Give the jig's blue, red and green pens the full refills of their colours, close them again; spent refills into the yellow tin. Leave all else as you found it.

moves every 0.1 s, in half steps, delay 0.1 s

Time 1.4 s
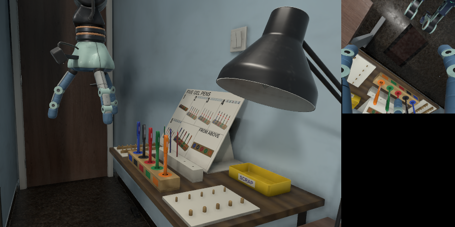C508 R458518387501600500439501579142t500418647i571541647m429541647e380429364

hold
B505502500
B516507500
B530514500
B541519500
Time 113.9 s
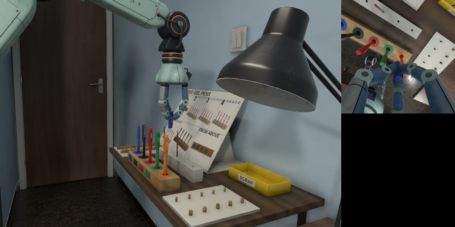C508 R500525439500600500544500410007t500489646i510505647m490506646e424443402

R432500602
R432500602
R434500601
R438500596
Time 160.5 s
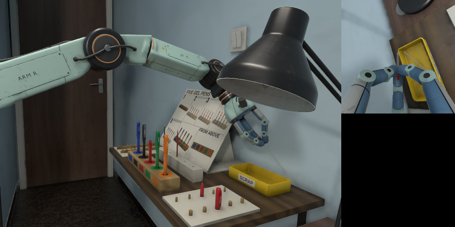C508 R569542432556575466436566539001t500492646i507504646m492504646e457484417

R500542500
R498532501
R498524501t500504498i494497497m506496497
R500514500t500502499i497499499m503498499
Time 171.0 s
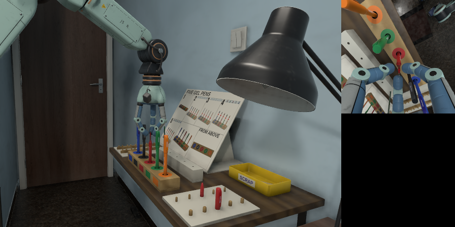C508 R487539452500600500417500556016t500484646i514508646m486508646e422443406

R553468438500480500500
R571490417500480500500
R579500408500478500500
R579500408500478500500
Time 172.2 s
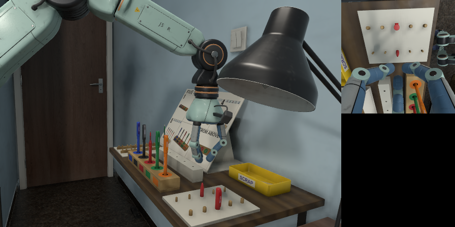C508 R523550407499600500400499509016t500484646i514508646m486508646e445455395

R498530501
R500508500
hold
hold
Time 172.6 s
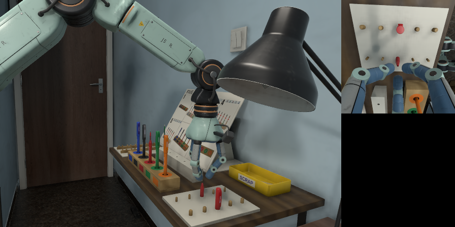C508 R523558407500600500400500503016t500484646i514508646m486508646e447458396

R500520500
R500542500
R502546499
R499536498
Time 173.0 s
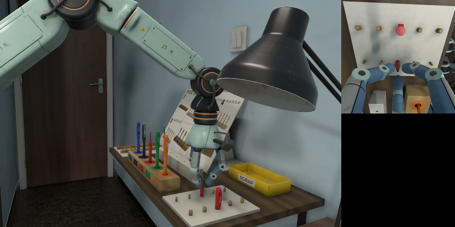C508 R523564407500600500400500504016t500484646i514508646m486508646e448459396

R500520500
hold
hold
Rt500504500i496498500m504498500
hold
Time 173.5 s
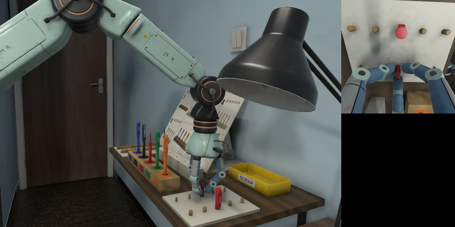C508 R523568407500600500400500504016t500484646i514508646m486508646e450461396

Rt500504500i496498500m504498500
Rt500504500i496497500m504498500
Rt500504500i496497500m504498500
R500502500t500501499i498498498m503499498
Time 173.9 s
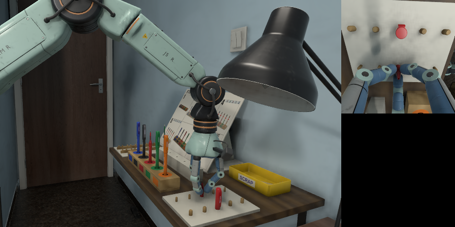C508 R523568407500600500400500504007t500489647i510506647m490506647e450461396

R500504500t500506497i492495495m508495495
Rt500510494i487493491m513492491
Rt500511494i486492491m514492491
hold
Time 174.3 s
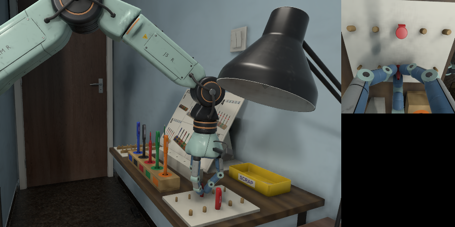C508 R523568407500600500400500504004t500490646i509505646m491504646e450462396

hold
R500470500500498500500
R500436500500496500500m514494492
R500408500
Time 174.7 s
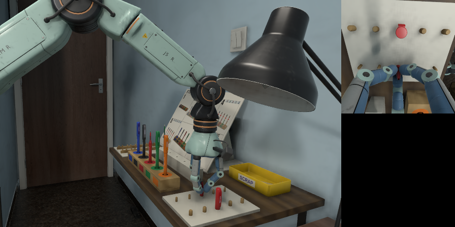C508 R523566407500600500400500503004t500490646i509505646m491504646e449461396

R500390500500498500500
R492386510500496500500
R482394523501494502500
R462418548501490502500
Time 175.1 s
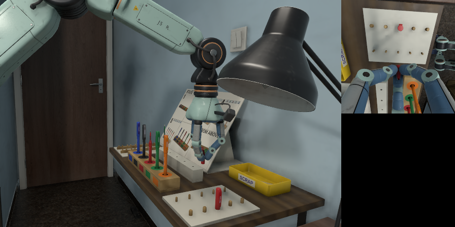C508 R522543408501600500400501501004t500490646i509505646m492504646e442453395

R442444572500484500500
R429474585498478501500
R425494587499476503500
R426502589501476502500
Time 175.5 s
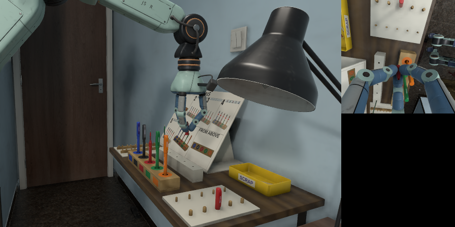C508 R511530422501600500401501489004t500490646i509505646m492504646e431445398

R425504590501476502500
R425504587501476502500
R429504583501478502500
R446502565500484500500
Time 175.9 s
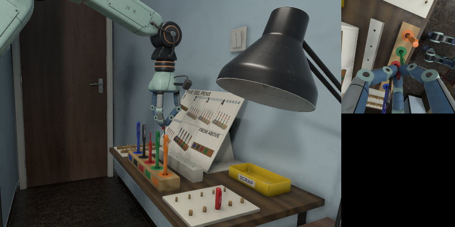C508 R493531444500600499405500469004t500490646i509505646m492504646e421442404

R464502544500490500500
R482500523
hold
R500500500503500501500
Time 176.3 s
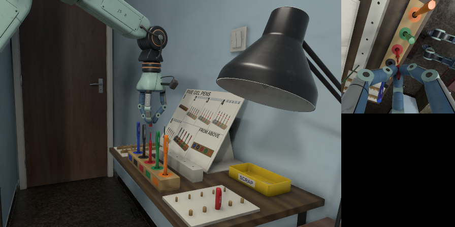C508 R486531452501600499407500463004t500490646i509505646m492504646e419441405

hold
hold
hold
R500504500
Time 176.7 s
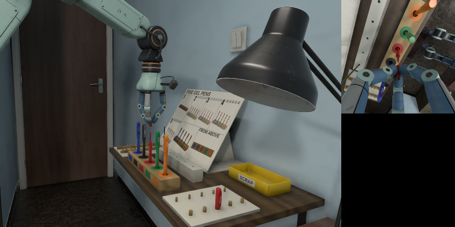C508 R486531452500600500407500463004t500490646i509505646m492504646e419441405

R500510500
R502512499
R502512499
R500512500
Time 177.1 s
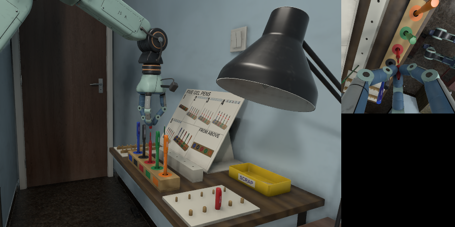C508 R486533452500600500407500463004t500490646i509505646m492504646e420441405

R500510500
R500510500
R500512500
R500512500
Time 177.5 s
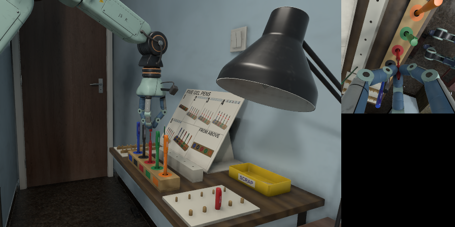C508 R486536452500600500407500463004t500490646i509505646m492504646e420442406

R500510500
R500510500
R500510500
R500510500
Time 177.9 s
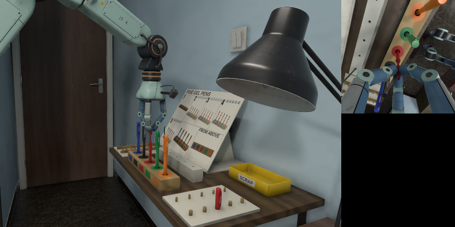C508 R486538452500600500407500463004t500490646i509505646m492504646e421442406

R500510500i487491491m513495492
R500510500
R500508500
R500506500
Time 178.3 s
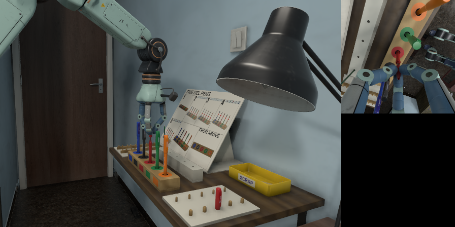C508 R486540452500600500407500463004t500490646i509505646m492505645e422443406

R500506500
R500510500m511494493
R500500500
hold
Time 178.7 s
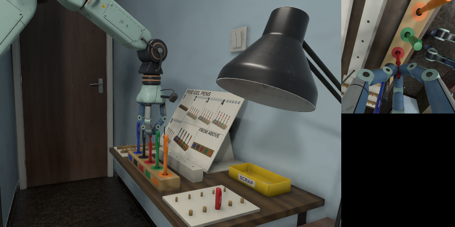C508 R486541452500600500407500463003t500490646i510505646m492504645e422443407

hold
hold
hold
hold
R500480500i485492491m511495494
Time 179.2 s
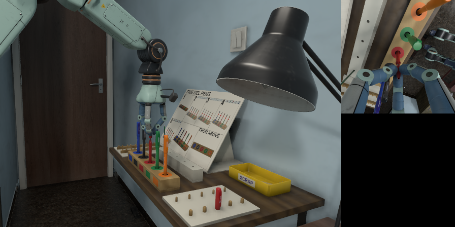C508 R486541452500600500407500463004t500490646i510505646m492504645e422443407

R500460500
R500458500
R500466500
R500482500
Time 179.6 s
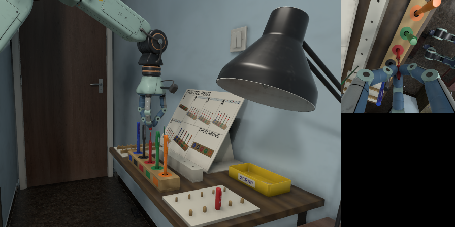C508 R486533452500600500407501463004t500490646i509505646m492505645e420442405

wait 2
R500500500
hold
R500504500
R500508500499500498500
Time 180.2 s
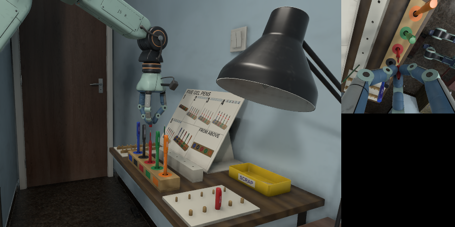C508 R486532452500600500407500463004t500490646i509505646m492505645e420441405

R498512501
R498512501499500498500
R500512500498500497500
R498510501t501510494
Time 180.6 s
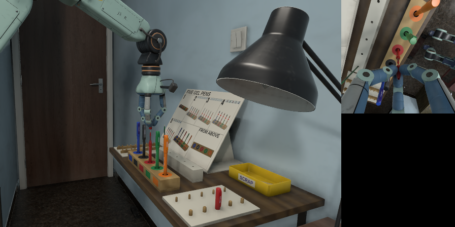C508 R486534452501600499407501463004t500490646i509505646m492505645e420442405

R498510501501500497500
R501510502501500497500
R500512500499500498500
R498512501
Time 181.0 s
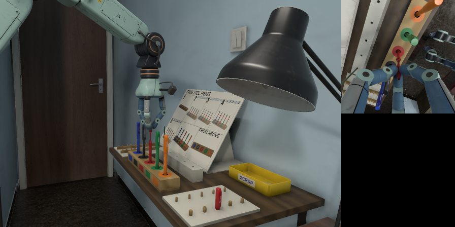C508 R486536453503600499407503463004t500491645i509506646m492505645e420442406

R498510501
R500510500
R500512500
R500510500
